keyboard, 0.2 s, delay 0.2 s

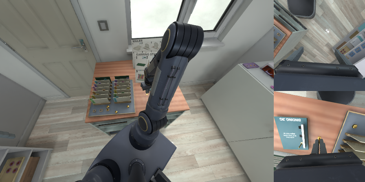R 88 635 422, 0 100 0, -93 0 -36, 4. L -608 455 18, 0 100 0, -69 0 -72, 110. Base. Head -46 56. Camera 756, 0 83 56, 100 0 0

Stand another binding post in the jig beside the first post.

R> d31 f6 w14 q2 x3
